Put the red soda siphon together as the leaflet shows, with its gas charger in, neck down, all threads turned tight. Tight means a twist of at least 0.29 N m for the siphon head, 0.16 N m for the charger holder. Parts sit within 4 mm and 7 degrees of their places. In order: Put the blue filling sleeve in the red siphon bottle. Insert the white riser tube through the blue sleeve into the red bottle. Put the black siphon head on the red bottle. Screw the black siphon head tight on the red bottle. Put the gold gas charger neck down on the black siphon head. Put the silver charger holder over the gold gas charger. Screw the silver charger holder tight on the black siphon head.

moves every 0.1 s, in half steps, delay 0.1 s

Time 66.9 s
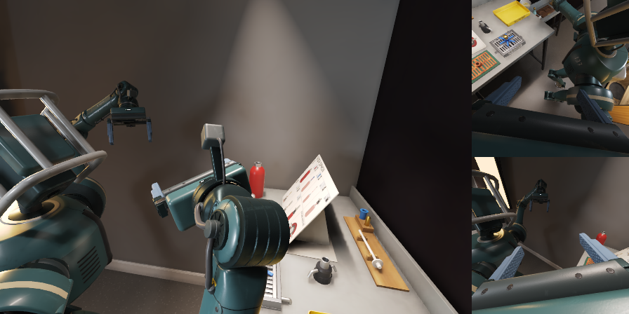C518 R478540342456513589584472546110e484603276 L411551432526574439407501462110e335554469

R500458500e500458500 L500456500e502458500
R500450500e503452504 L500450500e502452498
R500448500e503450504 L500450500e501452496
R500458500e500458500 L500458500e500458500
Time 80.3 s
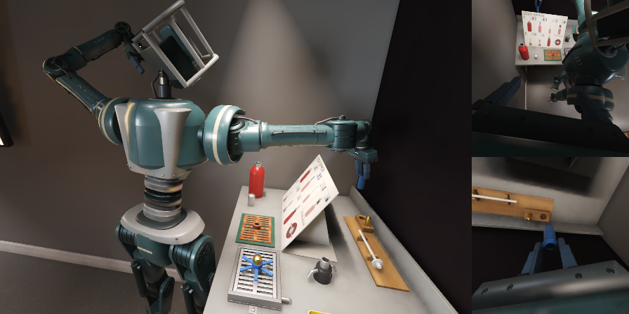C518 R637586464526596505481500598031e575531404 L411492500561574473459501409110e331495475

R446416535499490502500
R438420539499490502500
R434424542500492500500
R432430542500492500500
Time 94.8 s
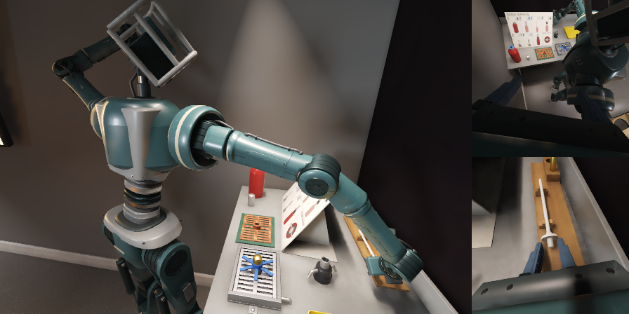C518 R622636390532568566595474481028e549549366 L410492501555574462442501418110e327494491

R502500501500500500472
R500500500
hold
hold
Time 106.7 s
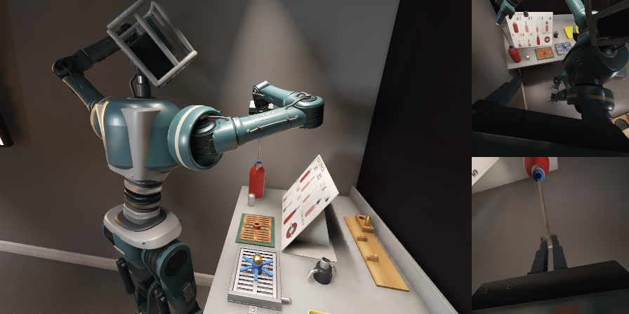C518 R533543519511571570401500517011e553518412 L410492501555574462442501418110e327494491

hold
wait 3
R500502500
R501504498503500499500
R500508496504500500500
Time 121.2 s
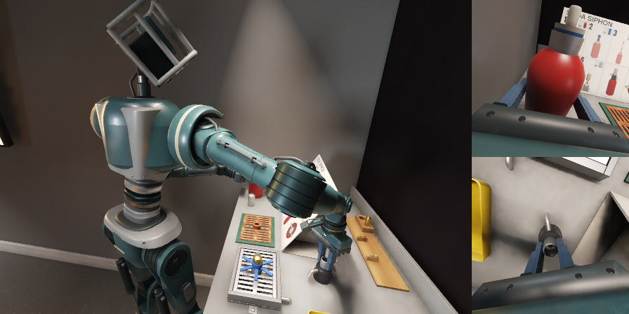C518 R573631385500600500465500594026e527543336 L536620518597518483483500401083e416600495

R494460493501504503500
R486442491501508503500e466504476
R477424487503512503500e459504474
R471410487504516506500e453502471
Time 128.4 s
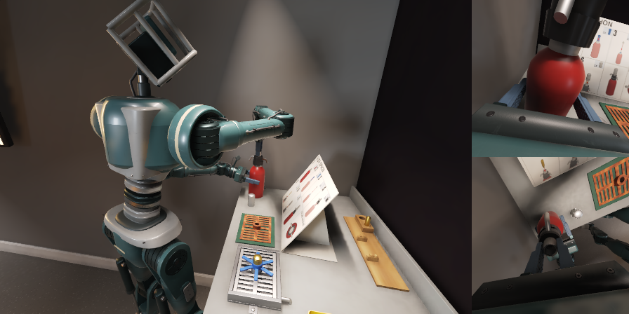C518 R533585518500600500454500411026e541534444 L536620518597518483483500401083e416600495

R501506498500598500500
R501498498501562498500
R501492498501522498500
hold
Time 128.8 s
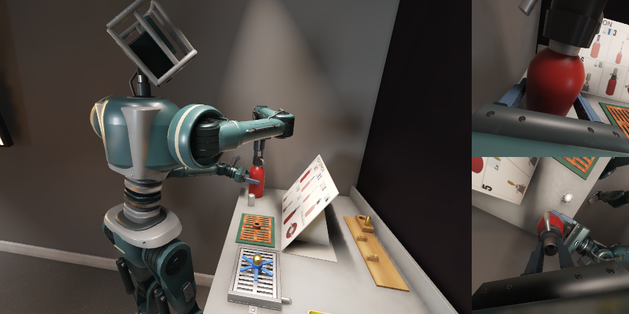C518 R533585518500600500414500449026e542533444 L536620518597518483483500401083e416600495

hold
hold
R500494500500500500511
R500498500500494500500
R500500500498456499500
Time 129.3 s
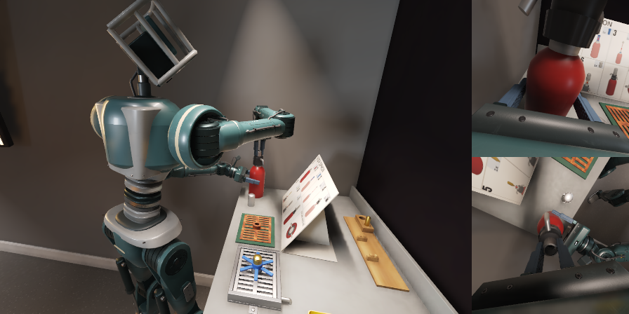C518 R533585518499600501414500449029e542533444 L536620518597518483483500401083e416600495

R500504500498416499500
R500502500500398500500
R500502500500396500500
R498500499500396500500
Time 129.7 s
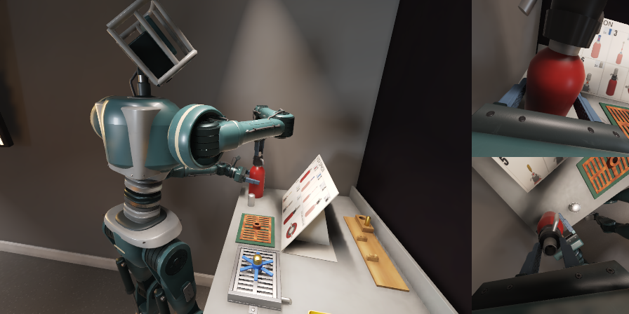C518 R533585518500600500451500413037e542533444 L536620518597518483483500401083e416600495

R498500499500394500500
R500500500500394500500
R500502500500394500500
R500500500500394500500
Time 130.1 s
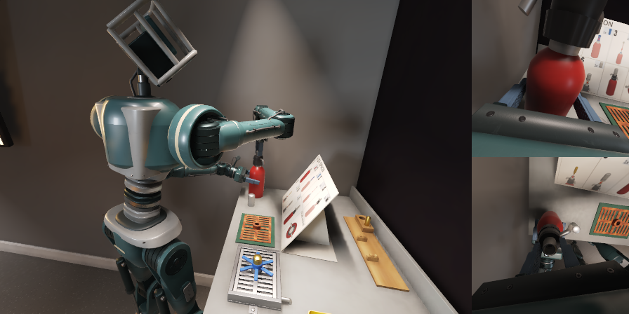C518 R533585518499600500528500404037e542534444 L536620518597518483483500401083e416600495

R501500498500394500500
R501500498501394498500
R500500500501394498500
R499500502498394499500
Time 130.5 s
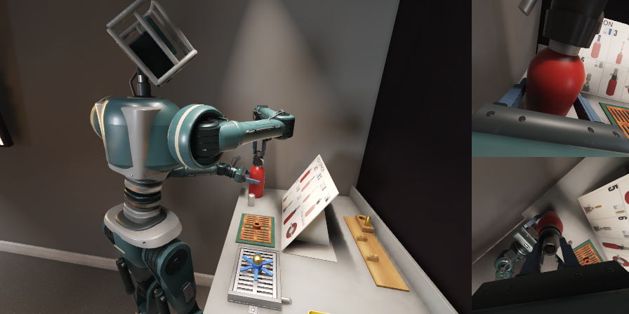C518 R533585518500600500588500453037e542534444 L536620518597518483483500401083e416600495

R500500500498394499500
R500500500500396500500
R500500500499394502500
R498500499498394499500
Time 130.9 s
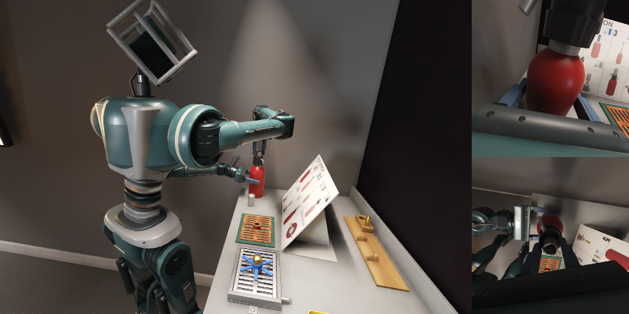C518 R533585518500600500595500530037e542534444 L536620518597518483483500401083e416600495

R498500499500394500500
R500500500500396500500
R500500500500396500500
R500500500498394499500
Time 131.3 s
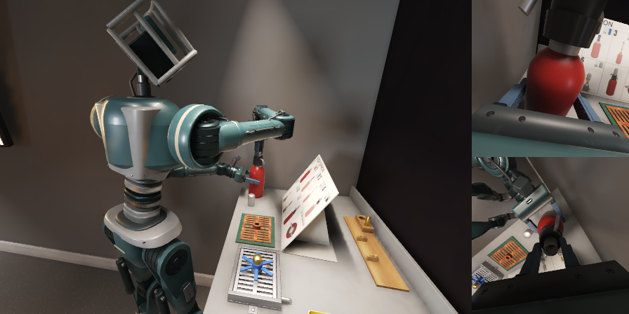C518 R533585518500600500546500589037e542534444 L536620518597518483483500401083e416600495

R500500500498394499500
R500500500500394500500
R500500500499394502500
R501500498498394499500
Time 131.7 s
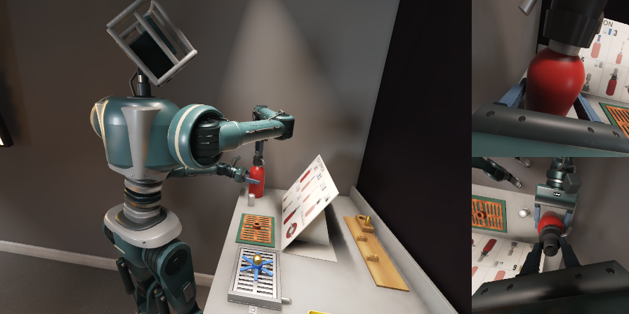C518 R533585518500600500477500597037e542535444 L536620518597518483483500401083e416600495

R500500500500394500500
R500498500500394500500
R500498500500402500500
R500500500498440499500
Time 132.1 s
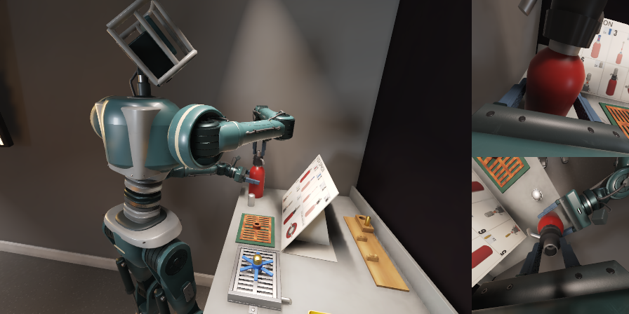C518 R533585518500600500410500543037e542535444 L536620518597518483483500401083e416600495

R500500500498478499500
R500500500500496500500
R500500500500500500464
hold
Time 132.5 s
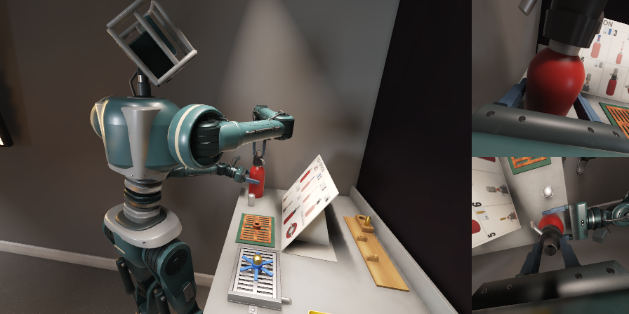C518 R533585518500600500401500516037e542535444 L536620518597518483483500401083e416600495

hold
hold
hold
hold
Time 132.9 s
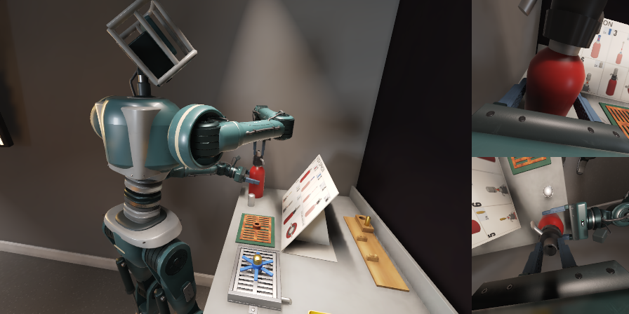C518 R533585518500600500401500517026e541535444 L536620518597518483483500401083e416600495

hold
hold
R500500500502508501500
R500500500502544501500
R500500500500584500500
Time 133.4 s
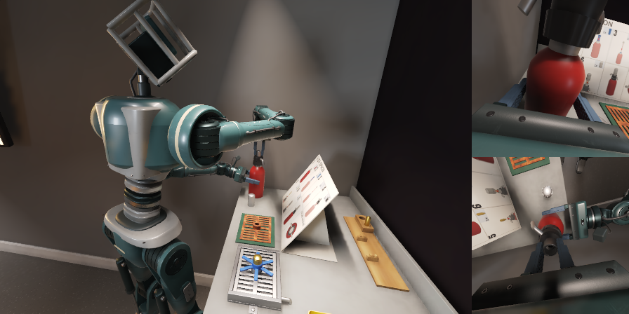C518 R533585518500600500403500523026e542535444 L536620518597518483483500401083e416600495

R500500500500602500500
R500500500502606501500
R500500500500606500500
R500500500500606500500
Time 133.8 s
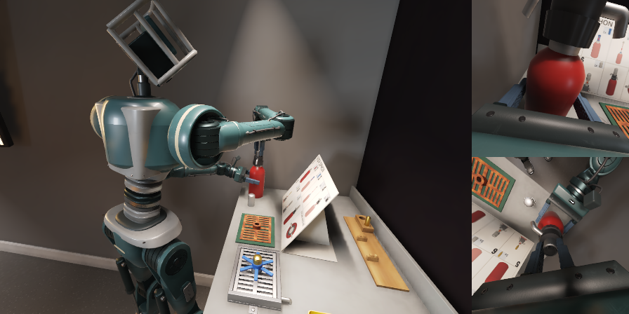C518 R533585518500600500445500584025e542535444 L536620518597518483483500401083e416600495

R500500500501606498500e500494500
R501500498501606498500
R501500498501606498500
R501500498500606500500
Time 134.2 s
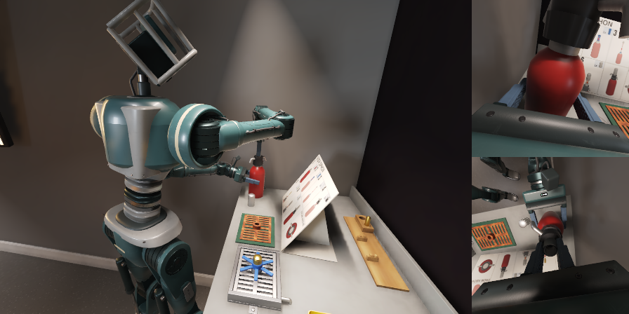C518 R533585518500600500522500598025e542534444 L536620518597518483483500401083e416599495

R500500500500606500500
R500500500501606498500
R500500500501604498500
R501500498501606498500
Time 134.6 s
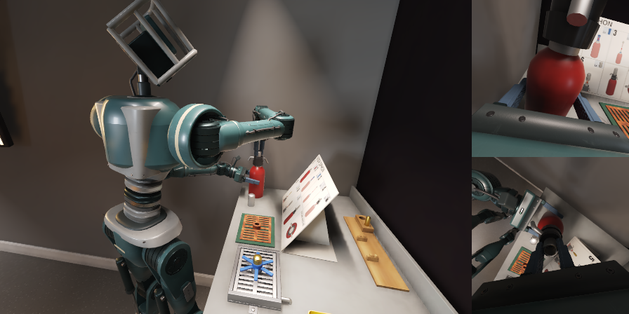C518 R533585518500600500585500552025e542535444 L536620518597518483483500401083e416599495

R503500499500606500500e500494500
R502500501500606500500
R500500500501606498500
R500500500501606498500
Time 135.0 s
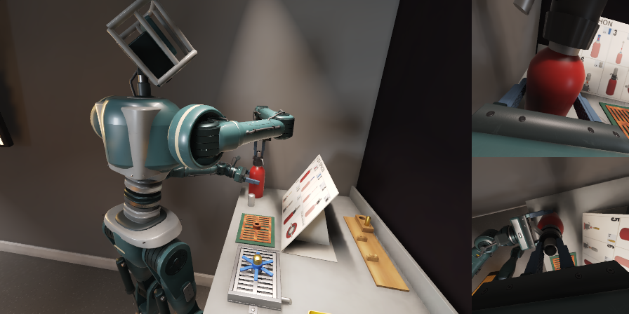C518 R533585518499600500597501476025e542534444 L536620518597518483483500401083e416600495

R501500498501606498500
R501500498501606498500
R500500500501606498500
R500500500500604500500
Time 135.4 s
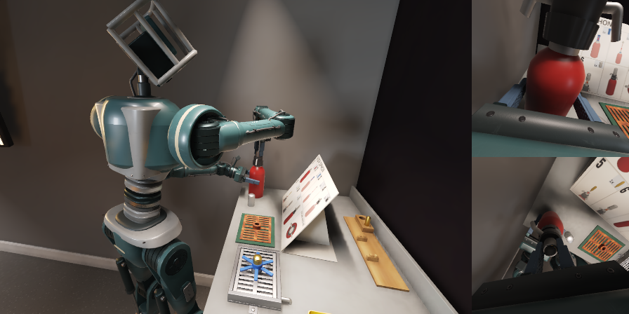C518 R533585518500600501550501414025e542534444 L536620518597518483483500401083e416600495

R500500500500604500500
R500500500500606500500
R498500499500606500500e499494504
R498500499500606500500
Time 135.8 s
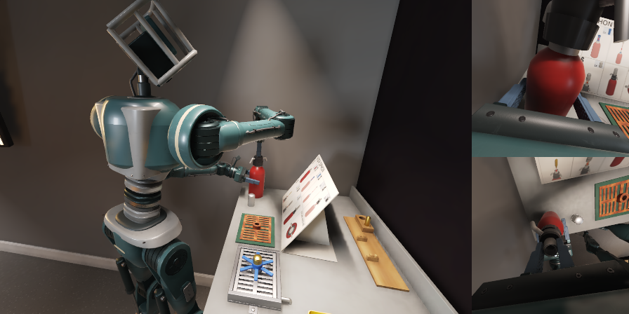C518 R533585518500600500474500404025e542534444 L536620518597518483483500401083e416600495

R500500500500606500500
R500500500500598500500
R500500500500562500500
R500500500500522500500
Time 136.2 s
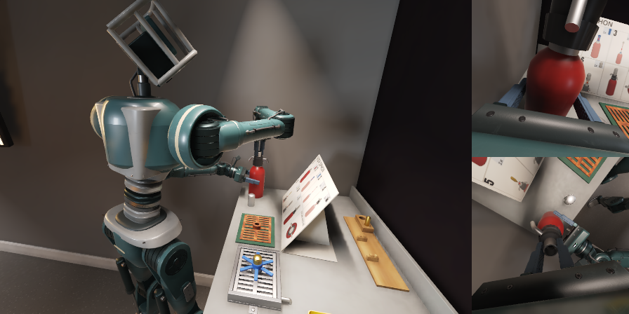C518 R533585518500600500419500441025e542534444 L536620518597518483483500401083e416600495

hold
hold
R498500499500500500511
hold
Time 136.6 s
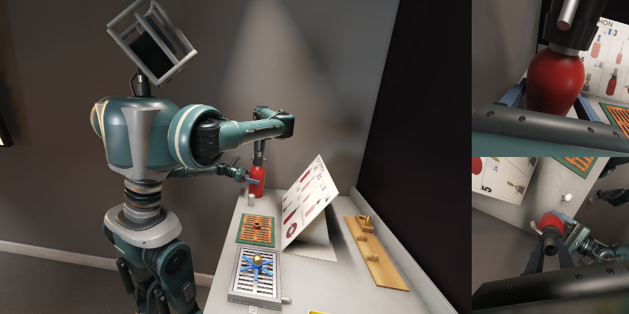C518 R533585518500600500414500449026e542534444 L536620518597518483483500401083e416600495

hold
hold
R502500501500492500500
R500500500500456500500
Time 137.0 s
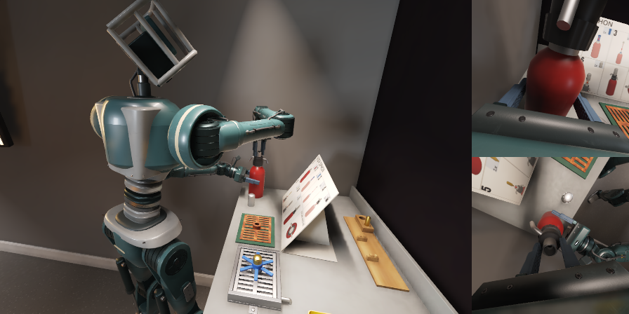C518 R533585518499600500414500449036e542534444 L536620518597518483483500401083e416600495

R500500500500416500500
R500500500500398500500 L500500500
R500500500500396500500
R500500500501394498500
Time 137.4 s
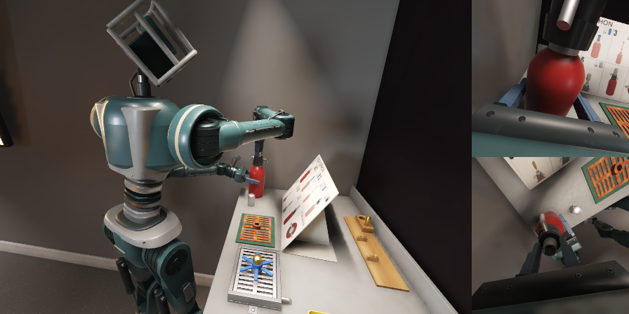C518 R533585518499600500459500409036e542534444 L536620518597518483483500401083e416600495

R500500500501394498500
R500500500498394499500
R500500500498394499500
R500500500500396500500
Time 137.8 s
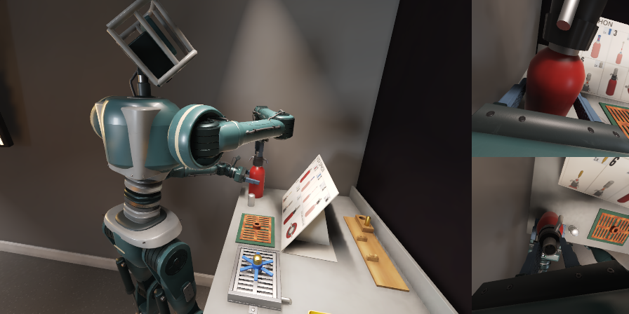C518 R533585518500600500537500407036e542534444 L536620518597518483483500401083e416600495

R500500500500396500500
R500500500500394500500
R500500500500394500500
R500500500498394499500
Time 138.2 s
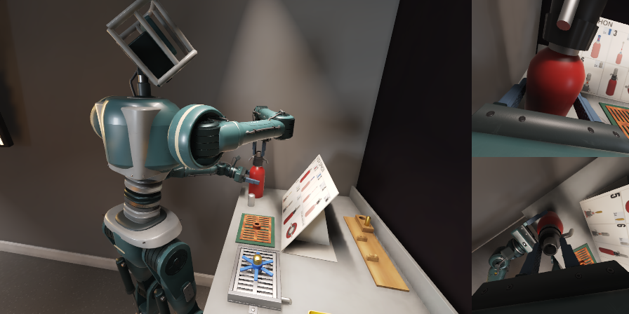C518 R533585518500600500592500462036e542534444 L536620518597518483483500401083e416600495

R500500500498394499500
R500500500500394500500
R500500500499394502500
R500500500499394502500
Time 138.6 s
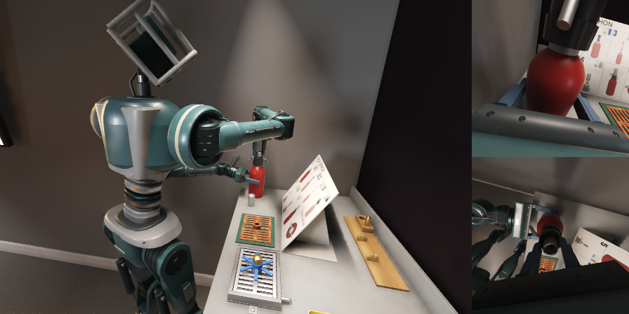C518 R533585518500600500592500539036e542535444 L536620518597518483483500401083e416600495

R500500500500394500500
R500500500500396500500
R500500500500394500500
R500500500498394499500
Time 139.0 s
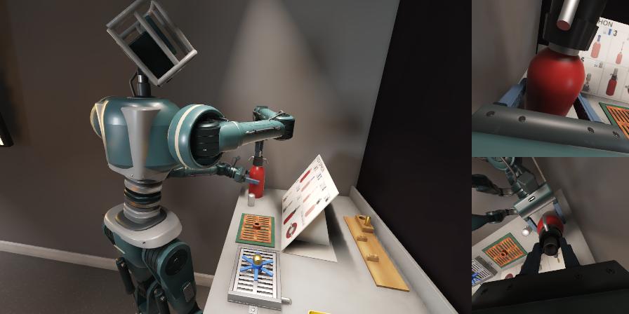C518 R533585518500600500536500593036e542535444 L536620518597518483483500401083e416600495

R500500500498394499500
R500498500500394500500
R500498500500394500500
R500500500500394500500
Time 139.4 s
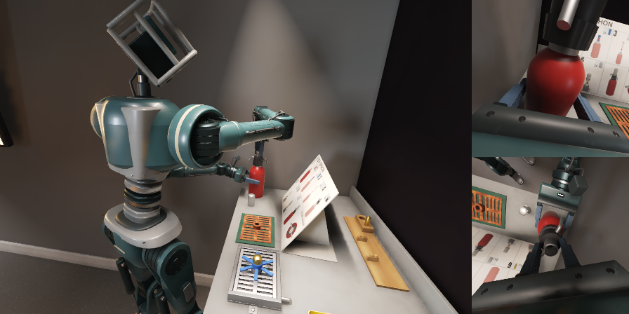C518 R533585518500600500458500591036e542535444 L536620518597518483483500401083e416600495

R500500500500394500500
R500500500500394500500
R500500500498402499500
R500500500498440499500
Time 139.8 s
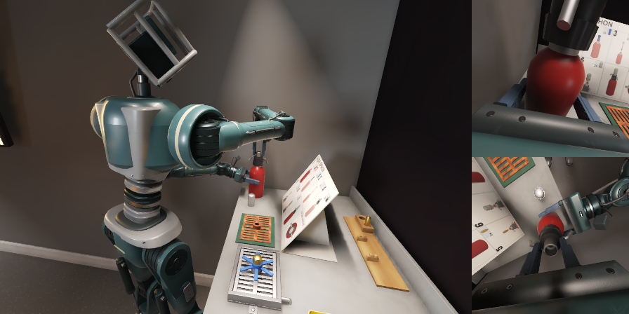C518 R533585518500600501406500534036e542535444 L536620518597518483483500401083e416600495

R500500500500478500500
hold
R501500498500500500464
hold
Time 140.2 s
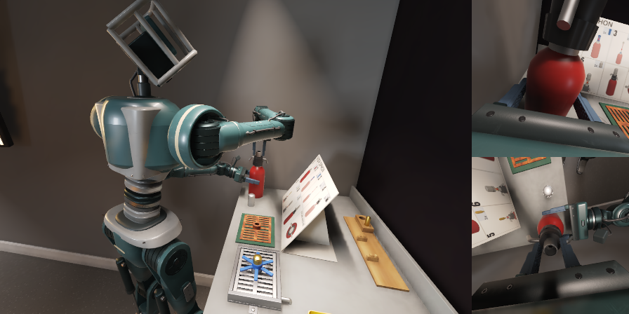C518 R533585518500600500401500516036e542535444 L536620518597518483483500401083e416600495

R500500500
hold
hold
hold
hold
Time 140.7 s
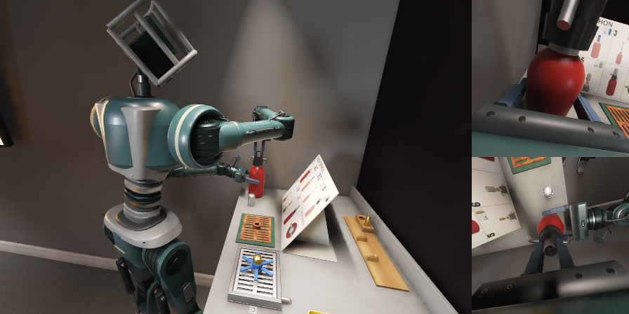C518 R533585518500600500401500516025e542535444 L536620518597518483483500401083e416600495

hold
R500500500500508500500
R500500500500546500500
R500500500500584500500
R500500500500602500500
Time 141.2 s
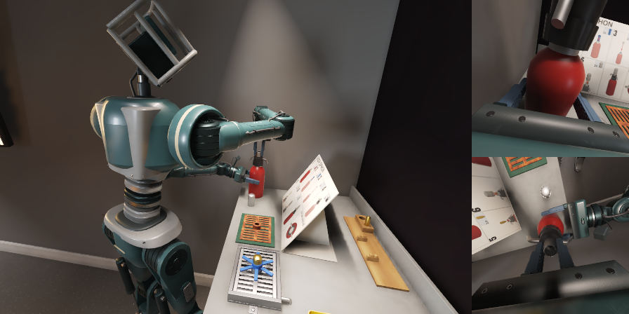C518 R533585518500600500405500531025e542535444 L536620518597518483483500401083e416600495

R502500501500606500500
R502500501500606500500
R501500498501606498500e501492498
R501500498501604498500
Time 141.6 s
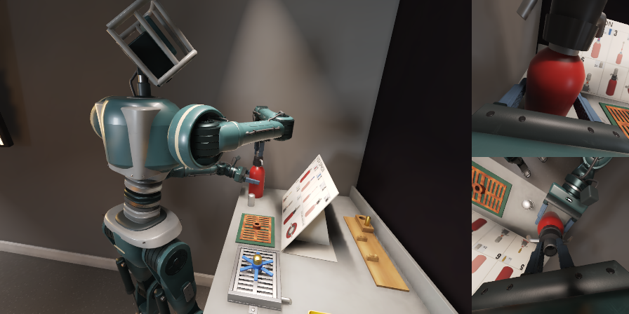C518 R533585518499600500446500584025e541535444 L536620518597518483483500401083e416600495

R503500499501604498500
R502500501501606498500
R502500501501606498500
R503500499501606498500
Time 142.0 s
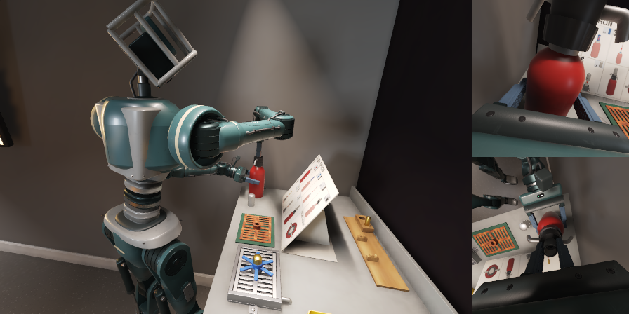C518 R533586518499600500531500595025e542535444 L536620518597518483483500401083e416600495

R501500498501606498500
R501500498501606498500
R501500498501606498500
R501500498499606497500
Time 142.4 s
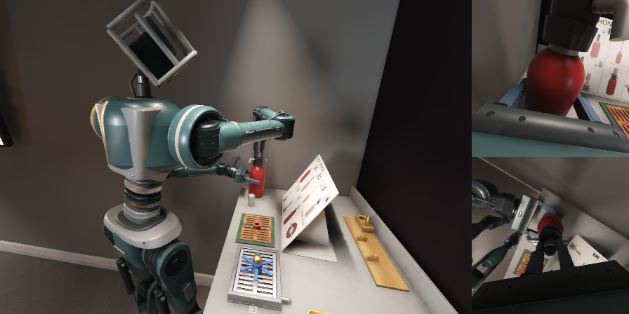C518 R533586518499600501590500544025e542535444 L536620518597518483483501402083e416600495

R500500500498606499500
R501500498498606499500
R501500498499606497500
R499500497499606497500
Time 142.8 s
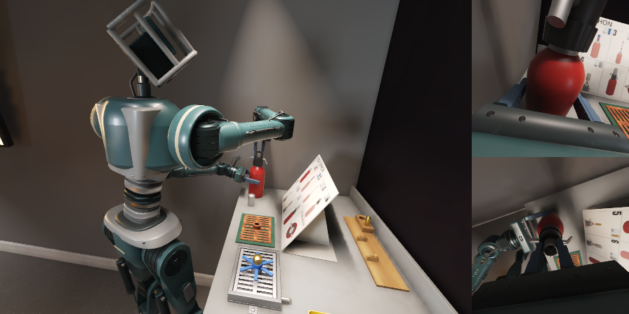C518 R533586518499600501594501466025e542535444 L536620518597518483483500402083e416600495

R499500497498606499500e499494502
R501500498500606500500 Le502502494
R499500497500604500500e500492500
R498500499498606499500
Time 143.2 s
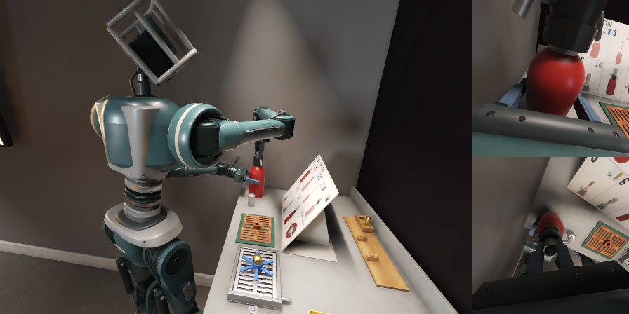C518 R533586518499600501541501409025e542535444 L536620518597518483483500401083e417600494

R498500499498606499500
R498500499500606500500
R499500497500604500500
R500500500500606500500
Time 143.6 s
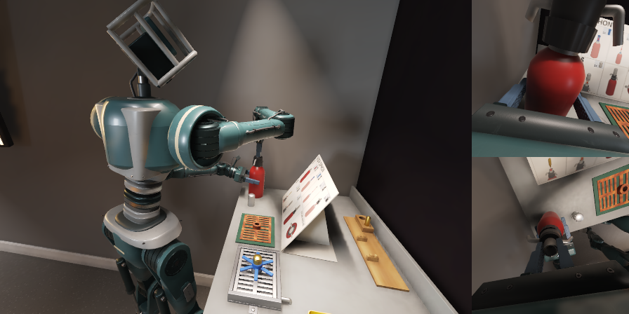C518 R533586518500600501464501407025e542534444 L536620518597517483483500401083e416601494

R500500500500598500500
R500500500500560500500
R500500500500522500500
hold
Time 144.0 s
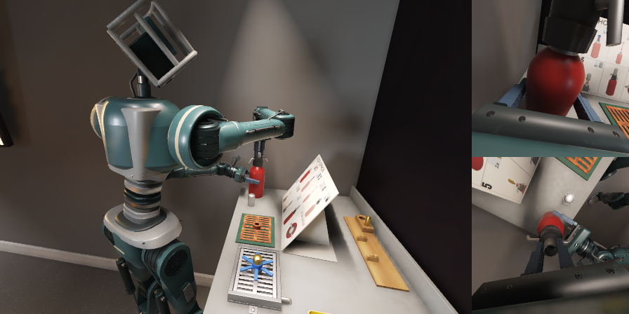C518 R533586518500600501415500448025e542534444 L536620518597518483483500401083e416601494

hold
R498500499498500499511
hold
hold
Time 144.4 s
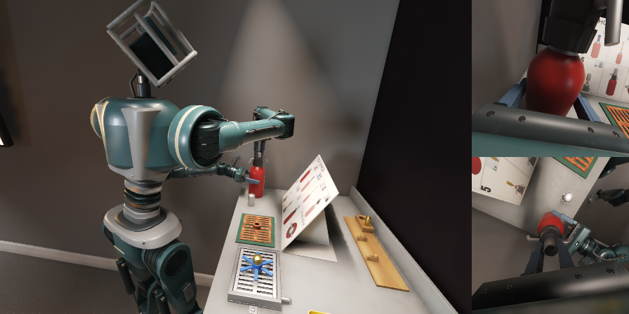C518 R533586518500600500414500450029e542534444 L536620518597518483483500401083e416601494

hold
R502500501500492500500
R500500500500454500500
R500500500500414500500
